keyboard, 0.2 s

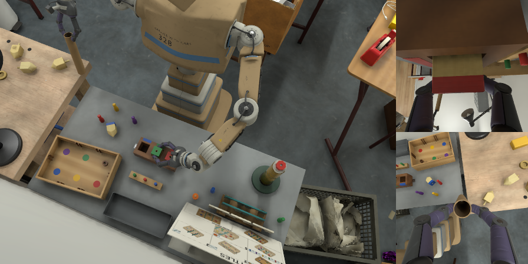R -496 981 790, -17 88 -44, -85 10 52, 28, tips 0 -22 145, 0 22 146. L -151 1239 387, -79 52 34, -40 0 -92, 31, tips 0 24 145, 0 -24 146. Base. Camera 2100, 2 93 36, 100 -2 0

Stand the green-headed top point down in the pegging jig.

R> x15 L> x14 thumb 0 21 8 index 0 -29 14
